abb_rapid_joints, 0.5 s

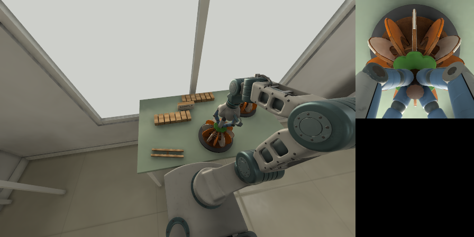R joints 82 -80 -7 129 0 59 -45, 349 -174 157, 0 0 -100, 73 68 0, 14, tips 0 -16 157, 17 0 156, 0 17 157, -16 0 157. Torso joints 580. Base. Camera 12 150 724, 59 -11 -80, -18 -98 0
MoveAbsJ [81.9,-79.8,-7.5,128.7,0.0,58.6,-45.1], vmax, fine, tool0;
g_MoveTo 13.7;
Set_thumb [0.0,-15.9,156.8];
Set_index [16.8,0.0,156.4];
Set_middle [0.0,16.8,157.0];
Set_ring [-16.1,0.0,157.3];
Set_torso [580.1];
Set_base [0.0,0.0,0.0];

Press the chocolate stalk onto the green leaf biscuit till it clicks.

MoveAbsJ [81.9,-79.7,-7.6,128.6,0.0,59.0,-45.1], vmax, fine, tool0;
g_MoveTo 15.9;
Set_thumb [0.0,-18.1,157.1];
Set_index [18.9,0.0,157.0];
Set_middle [0.0,19.1,157.6];
Set_ring [-18.5,0.0,157.7];
